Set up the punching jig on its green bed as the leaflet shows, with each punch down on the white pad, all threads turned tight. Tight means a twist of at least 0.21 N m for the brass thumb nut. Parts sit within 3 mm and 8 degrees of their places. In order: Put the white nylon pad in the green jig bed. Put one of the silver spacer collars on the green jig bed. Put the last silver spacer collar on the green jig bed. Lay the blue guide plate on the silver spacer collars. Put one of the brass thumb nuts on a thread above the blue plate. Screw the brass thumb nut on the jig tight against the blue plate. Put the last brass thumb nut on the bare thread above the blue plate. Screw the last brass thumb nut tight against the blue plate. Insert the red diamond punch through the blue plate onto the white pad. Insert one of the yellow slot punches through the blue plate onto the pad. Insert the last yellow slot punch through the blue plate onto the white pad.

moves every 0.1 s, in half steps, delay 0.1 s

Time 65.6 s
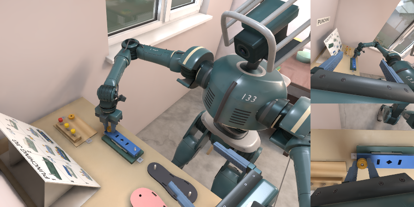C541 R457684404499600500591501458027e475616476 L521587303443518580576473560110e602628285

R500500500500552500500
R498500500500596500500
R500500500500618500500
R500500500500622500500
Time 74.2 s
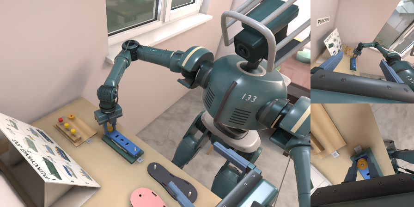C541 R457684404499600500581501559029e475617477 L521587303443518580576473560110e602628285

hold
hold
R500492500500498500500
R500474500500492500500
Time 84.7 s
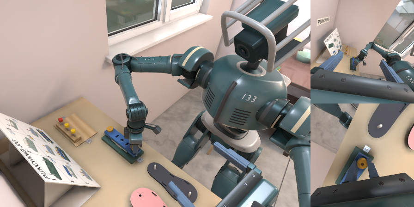C541 R489682379500600500499500400027e468623451 L521587303443518580576473560110e602628285

R498502498500624502500e500504500
R498502498500624502500
R498502500502624502500
R498502498502624502500
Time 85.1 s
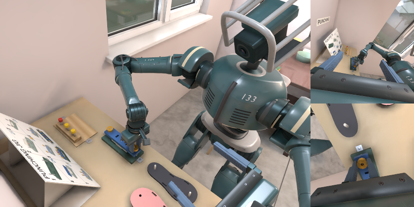C541 R489682379500600500428500430027e468624451 L521587304443518580576473560110e602628285

R498502498500624502500
R498502498500624502500
R498502498500624502500e500504500
R498502498500624502500
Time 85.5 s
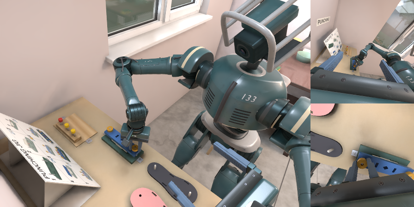C541 R489682379500600500403500524027e469627451 L521587304443518580576473560110e602628285

R498502498500624502500
R498502498500622502500
R498502498500624502500
R498502498502624502500
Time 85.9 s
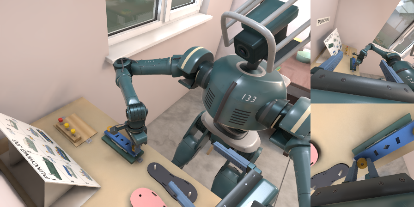C541 R489683379500600500458500591027e469628451 L521586304443518580576473560110e601628285

R498502498502622502500e502508498
R498502498502624502500
R498502498500624502500
R498502498500616502500
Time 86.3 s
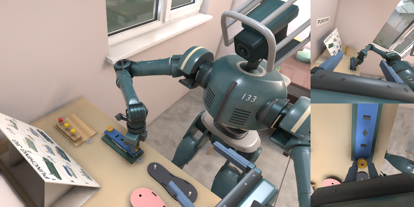C541 R489683379500600500546500589027e470630452 L521587304443518580576473560110e602628285

R498502498502574502500
hold
R498502498500506500500
hold
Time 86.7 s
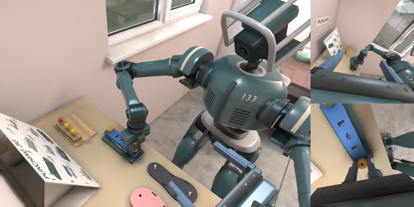C541 R489683379500600500579500562027e470632451 L521587304443518580576473560110e602628285

hold
R498502498500488500510
R498502498500472500509
R500502500500434500500e496488500
